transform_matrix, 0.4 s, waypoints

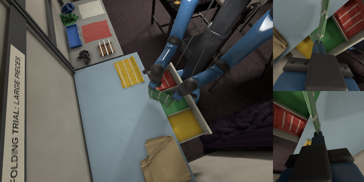R 570 -89 975, 6 1 -100, 98 21 6, 3. L 536 56 975, 10 -19 -98, -97 -22 -6, 3. Base. Camera 923 110 1826, -28 -30 -91, -67 74 -4
right matrix: -0.213 0.975 0.056 0.570 0.977 0.213 0.011 -0.089 -0.001 0.057 -0.998 0.975; gripper: 0.003
left matrix: 0.201 -0.974 0.102 0.536 -0.958 -0.217 -0.189 0.056 0.206 -0.059 -0.977 0.975; gripper: 0.003
base: 0.000 0.000 0.000

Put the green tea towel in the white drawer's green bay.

right matrix: -0.011 0.997 0.073 0.538 1.000 0.011 0.000 -0.073 0.000 0.073 -0.997 0.974; gripper: 0.000
left matrix: 0.000 -0.997 0.075 0.535 -0.979 -0.016 -0.205 0.075 0.205 -0.073 -0.976 0.975; gripper: 0.000
